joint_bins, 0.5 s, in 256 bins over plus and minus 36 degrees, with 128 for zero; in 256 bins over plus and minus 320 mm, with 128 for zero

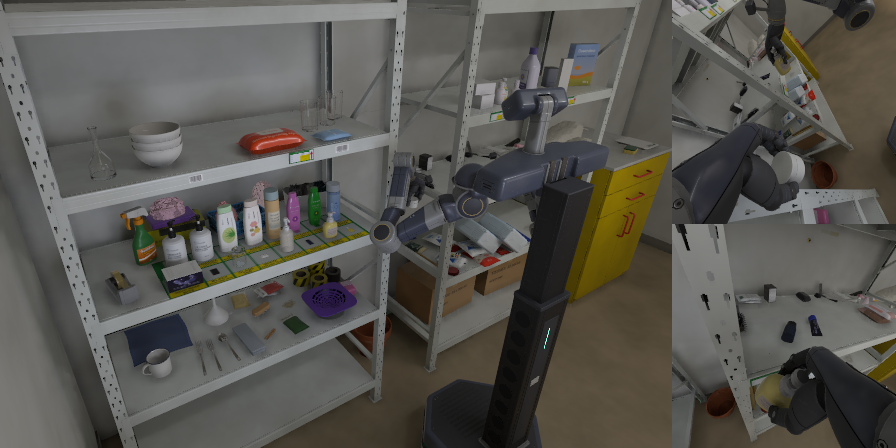R joints 64 23 -47 132 20 -101 49, 428 -276 112, 29 35 -89, 77 -64 -1, 37, tips 15 20 124, 24 72 125, 7 72 126, -10 43 56, -22 42 51. L joints 55 64 -56 115 85 -92 -27, 416 153 162, 17 5 -98, -28 96 0, 36, tips 14 -20 124, 24 -72 125, 5 -71 125, -10 -43 56, -22 -41 51. Torso joints 746. Base. Camera -835 1295 942, 75 -47 -47, -53 -85 0

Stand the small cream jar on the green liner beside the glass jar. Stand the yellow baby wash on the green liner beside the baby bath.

128 128 128 128 128 128 128 60 128 128 128 128 128 128 128 128 128 128 128 128 128 128 128 128 128 128 128 128 128 128 57 128 128 128 128 128 128 128 128 128 128 128 128 128 128 128 128 128 188 128
